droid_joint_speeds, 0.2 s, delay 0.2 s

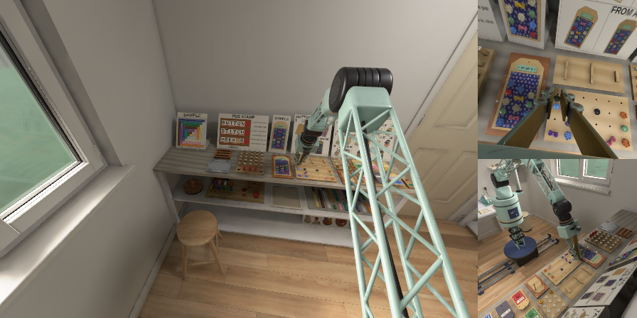R joints 3 62 72 2 24 -4, 1121 -49 67, 38 -1 -92, 0 -100 1, 17. Torso joints 176. Base. Camera 67 222 821, 80 11 -59, 14 -99 0

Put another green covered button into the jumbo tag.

[-0.12, 0.07, -0.16, -0.11, 0.09, 0.21, 0.93, 0.000, 0.000, 0.000, 0.00]
